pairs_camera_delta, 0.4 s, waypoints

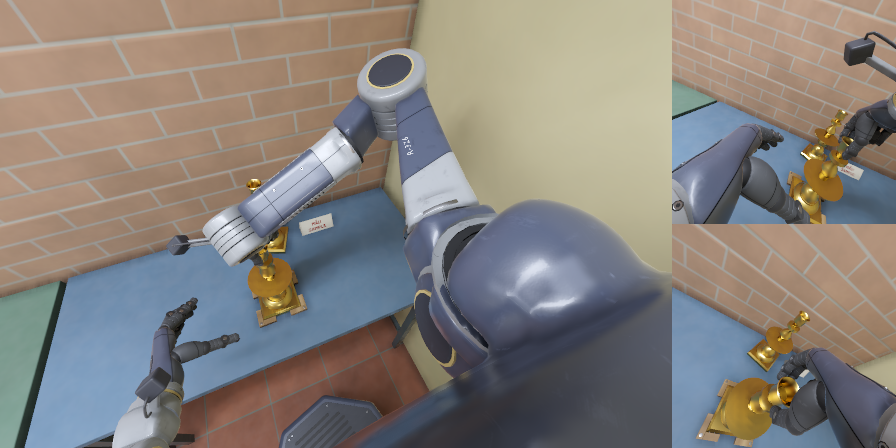R -177 64 607, 0 64 77, -17 -76 63, 36, tips 14 22 124, 24 73 125, 6 73 125, -10 43 56, -22 42 51. L -244 190 517, 43 -20 88, 84 46 -30, 96, tips 15 12 123, 21 -106 124, 4 -106 125, -13 -107 122, -28 -104 102. Base. Camera 761, 0 -64 -77

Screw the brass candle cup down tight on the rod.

R: position x=+1 y=+0 z=+0 rotation rx=-0.2 ry=-27.9 rz=-33.7 grip=+1 thumb thumb_x=+1 thumb_y=-1 thumb_z=+0 index index_x=+0 index_y=+0 index_z=+0 middle middle_x=+0 middle_y=-1 middle_z=+0 ring ring_x=+0 ring_y=-2 ring_z=+6 little little_x=+1 little_y=-3 little_z=+6 | L: position x=+0 y=+0 z=+0 | base forward=+0 left=+0 turn_left=+0.0
